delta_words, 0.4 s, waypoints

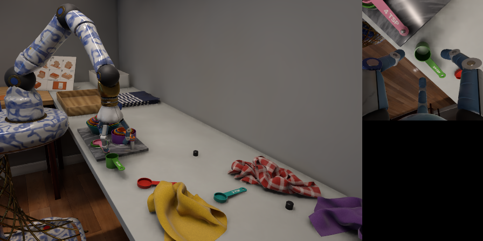R -243 404 887, 0 100 1, 79 1 -61, 80, tips 0 -47 147, 42 24 147, -42 24 147. Base. Camera 503, 1 33 95, 100 -4 0

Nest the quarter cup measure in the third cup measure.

R down 15 tipaway 0 close 8t500505500i496497500m504498500 B500500500
